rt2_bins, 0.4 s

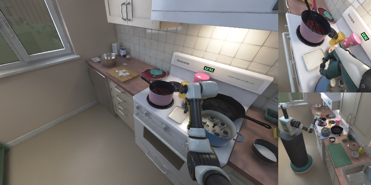R 570 -284 1064, -11 2 -99, 99 -8 -11, 8, tips 15 30 124, 16 63 125, 7 43 68, -10 41 61, -22 40 55. Base. Head 2 38. Camera 79 0 1564, 79 3 -62, 3 -100 0

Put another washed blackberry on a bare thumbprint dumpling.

0 82 74 128 125 112 172 255 128 128 128 128 128 128 128 128 128 128 128 128 128 128 128 128 128 128 128 128
